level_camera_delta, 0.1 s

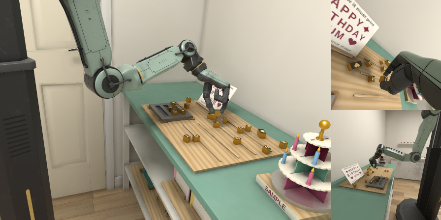R 229 358 916, 9 96 -28, 100 -10 0, 7, tips 20 38 148, 21 75 150, 8 54 75, -13 51 68. Base. Camera 452, 2 38 93, 100 -6 0

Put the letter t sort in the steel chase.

R457501535500490500493t501509498i501492498m500500500r500500500 B500500500
